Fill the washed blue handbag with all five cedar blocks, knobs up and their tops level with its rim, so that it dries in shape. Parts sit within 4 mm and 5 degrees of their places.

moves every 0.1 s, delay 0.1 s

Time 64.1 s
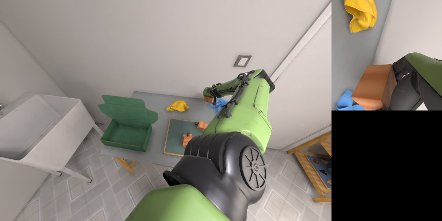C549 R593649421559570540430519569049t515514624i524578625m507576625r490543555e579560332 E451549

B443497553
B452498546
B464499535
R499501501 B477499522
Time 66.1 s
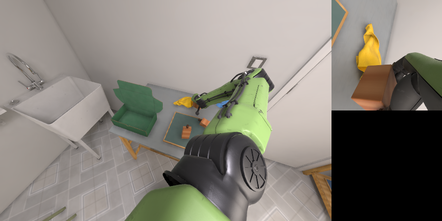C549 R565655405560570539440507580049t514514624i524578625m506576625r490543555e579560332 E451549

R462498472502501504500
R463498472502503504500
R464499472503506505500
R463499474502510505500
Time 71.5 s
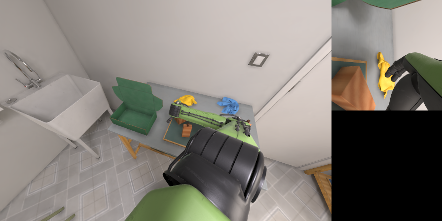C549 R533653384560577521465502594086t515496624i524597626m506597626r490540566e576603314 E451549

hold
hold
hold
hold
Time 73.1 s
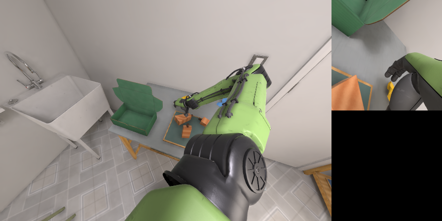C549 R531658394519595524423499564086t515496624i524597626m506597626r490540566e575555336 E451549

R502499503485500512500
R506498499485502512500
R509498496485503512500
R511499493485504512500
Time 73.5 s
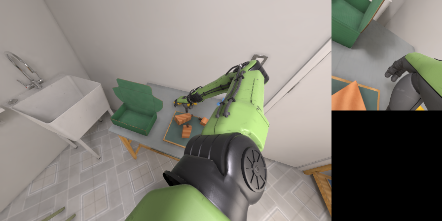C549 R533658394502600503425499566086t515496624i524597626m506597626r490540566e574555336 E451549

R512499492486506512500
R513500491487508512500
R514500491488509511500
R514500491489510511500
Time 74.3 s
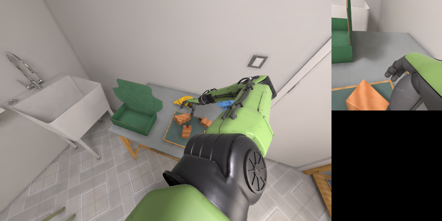C549 R542657387464590476445500584086t515496624i524597626m506597626r490540566e583565328 E451549

R506501500493513512500
R504501501494513512500
R503501501496511511500
R501502501496509510500
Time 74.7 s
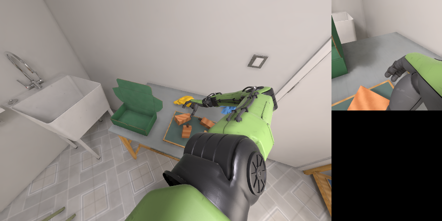C549 R543657387445580477461500592086t515496624i524597626m506597626r490540566e586573323 E451549

R500501501498506506500
hold
R500499500500500500500
R500500500
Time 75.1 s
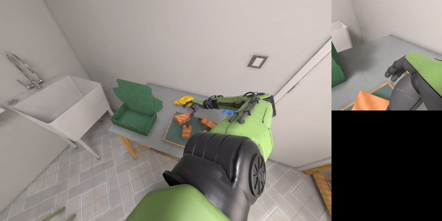C549 R543658387440577478466500594086t515496624i524597626m506597626r490540566e587575321 E451549

hold
R500501500
R500505500e500504500
R500512499e500512500
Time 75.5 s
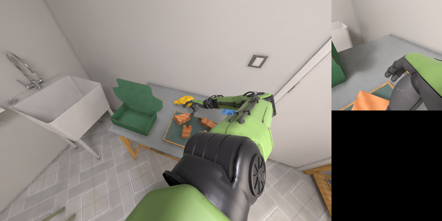C549 R543657387440577478465500594086t515496624i524597626m506597626r490540566e587575321 E451549

R500521500e500520499
R500526501e501525498
R499528501e501526498
R499526501e500525499
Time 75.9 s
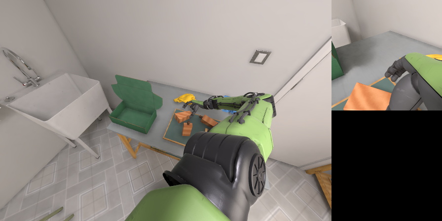C549 R543658387440577479466499594086t515496624i524597626m506597626r490540566e587576321 E451549

R500523501e500523500
R500518501e499519502
R500510501e499511502
hold
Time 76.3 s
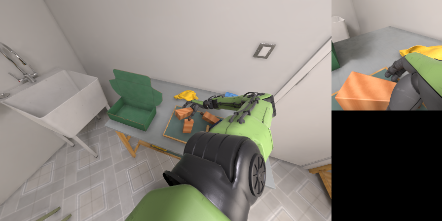C549 R543657388440577478465500594086t515496624i524597626m506597626r490540565e587575321 E451549

Rr500500501
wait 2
Rt500503500i500499500m500498500
Rt500505500i500496500m500496500
Rm500496500
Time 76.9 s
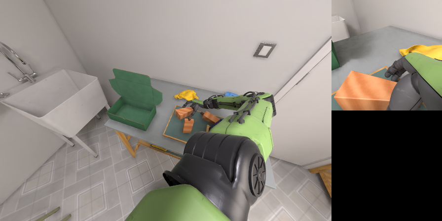C549 R543657388440577478465500594083t515498624i524596626m506596626r490540566e587575321 E451549

Rt500505500i500496500m500496500
Rt500505500i500496500m500495500
Rt499505500i500496500
Rt499505500i500496500m500495500
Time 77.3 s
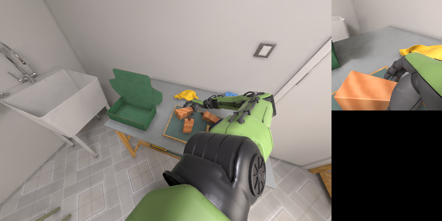C549 R543657388440577478465500594069t515506624i524589626m506589626r490540566e587575321 E451549

Rt500504500i500496500m500495500
Rt500504500i500496500m501495500
Rt500504500i500496500m501495500
Rt500504500i500496500m500495500
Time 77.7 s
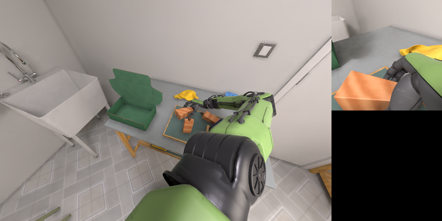C549 R543657388440577478465500594058t515511624i524584626m507583626r490540566e587575321 E451549

Rt500504500i500496500m500495500
Rt500504500i500496500m500494500
Rt500504500i500495500m500494500
Rt500504500i500495500m500494500
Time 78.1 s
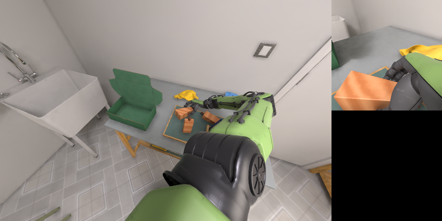C549 R543657388440577478465500594049t515515624i524580626m506577626r490540566e587575321 E451549

Rt500504500i500495500m500494500
Rt500499500i500494500m500494500
Ri500494500m500494500
Ri500494500m500499500
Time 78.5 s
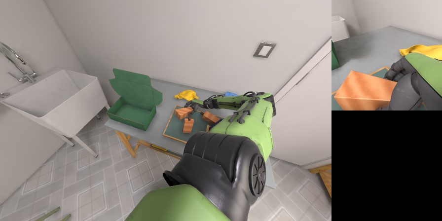C549 R543657388440577478465500594042t515515625i524573626m506571626r490540566e587575321 E451549

Rt501509499i500496499m500496498r500500499
Rt501520497i499494498m500493497r500500497
Rt502524496i499492498m499490497
Rt502522496m499491497r500500497
Ri499490498m499489497r500500497
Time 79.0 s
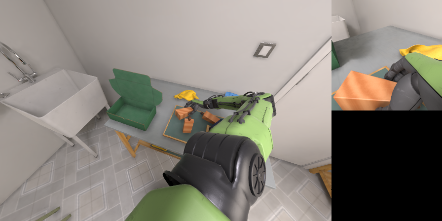C549 R543657387440577478465500594039t515517624i524572625m506570625r490540562e587575321 E451549

hold
Rr500500497
hold
Rt501522495r500501497
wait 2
Rm500489496r500501498
hold
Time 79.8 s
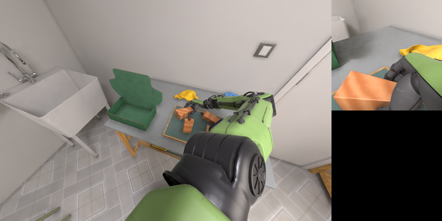C549 R543657387440577478465500594038t515517624i524572625m506570626r490542556e587575321 E451549

hold
Rr500501499
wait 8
R500498500
R500492500e500492500
R500484500e500484500
R499476499e500478501
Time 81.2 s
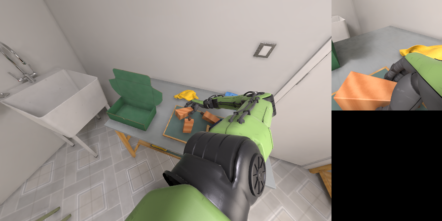C549 R543657388440577478465500594038t515517624i524572625m506570626r490543555e587574321 E451549

R499474499t502523495i499489498e500476501
R500476499t502526494i499488497m500487495e500477500
R500484499t503529493i498487497m499486495e500483499
R500493499t503530492i498486497m499485495
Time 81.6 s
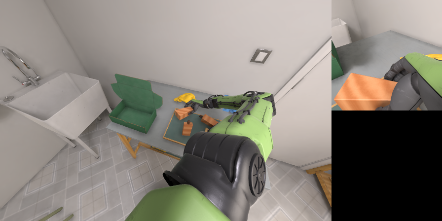C549 R543657388440577478465500594038t515517624i524571625m507569626r490543555e587574321 E451549

hold
hold
hold
hold
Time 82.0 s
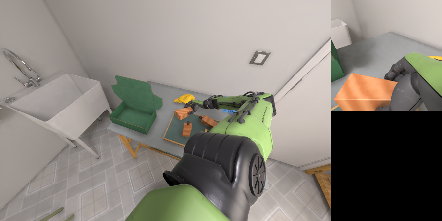C549 R543657387440577478465500594038t515518624i523571626m506569626r490543555e587575321 E451549

R499496499505494500500
R498494499511489499500
R497493499513486499500
R497492499513486499500
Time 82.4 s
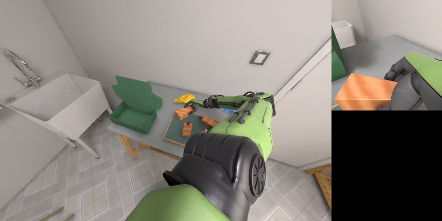C549 R542656387444580480453489588038t515518624i523571626m506569626r490543555e587576321 E451549

R497491498513486500500
R497491498514486500500
R497492498514487500500
R497492499513487500500
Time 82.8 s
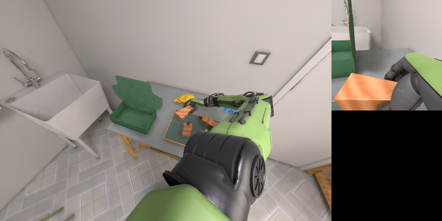C549 R541653387448584485437474573038t515518624i523571626m506569626r490543555e586576322 E451549

R497492498513487500500
R497491498514487499500
R497492498514487499500
R498492498514487500500
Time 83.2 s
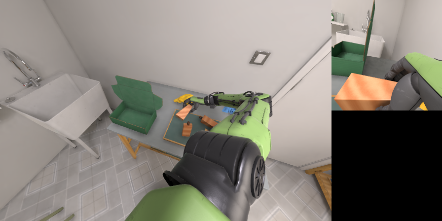C549 R541650387451587491426463556038t515518624i523571626m506569626r490543555e585576323 E451549

R498492498514488500500
R498493498514488499500
R498493498514488499500
R498493497514488499500
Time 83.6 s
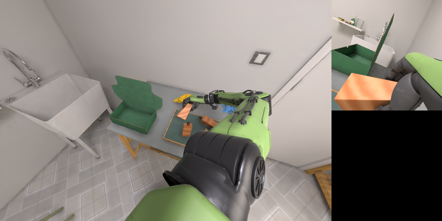C549 R540647387452588501417455533038t515518624i523571626m506569626r490543555e585575323 E451549

R498494497515488499500
R498495497515488499500
R498495497515488499500
R498494498514488499500
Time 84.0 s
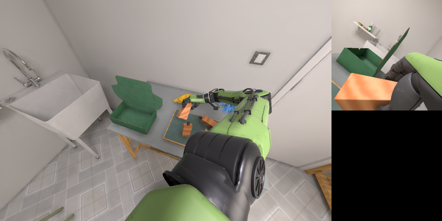C549 R539645386452587511413451508038t515518624i523571626m506569626r490543555e585574324 E451549

R498494498514488499500
R499495498515488499500
R499495497515488499500
R499495497514488499500t502530492i499486496
